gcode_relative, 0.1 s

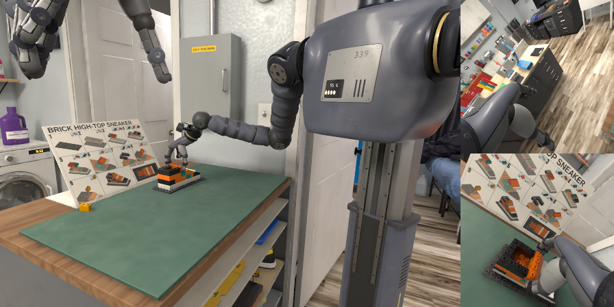R 264 -638 93, 6 1 -100, 44 -90 2, 60, tips 15 10 124, 23 85 125, 6 85 126, -10 43 56, -22 41 51. L 606 53 398, 0 0 -100, -100 0 0, 96, tips 15 12 123, 21 -106 124, 4 -106 125, -13 -107 122, -28 -104 102. Base. Camera 651 352 371, -54 -82 -21, -84 54 2

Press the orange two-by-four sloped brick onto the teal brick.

T1 G91 G1 X-0.1 Y-0.8 Z-0.8 A0.0 B0.0 C0.0 S44.8
T1 M100 (ring) 0.0 0.0 0.9
T1 M100 (little) 0.5 -1.2 1.3
